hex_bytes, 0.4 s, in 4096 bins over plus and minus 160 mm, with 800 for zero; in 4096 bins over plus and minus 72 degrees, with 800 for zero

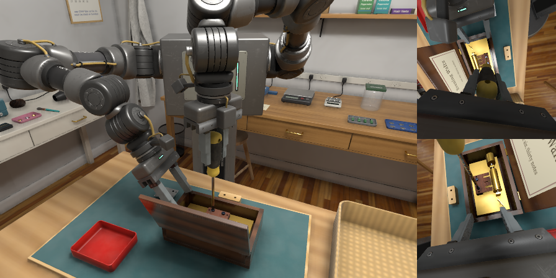R -72 406 478, 53 82 -21, -37 0 -93, 59. L 9 278 458, 0 100 0, 76 0 65, 33. Camera 488, 0 47 88, 100 1 0

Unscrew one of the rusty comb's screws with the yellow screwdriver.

80080080080080080075481C8187FE7FC805264FEF
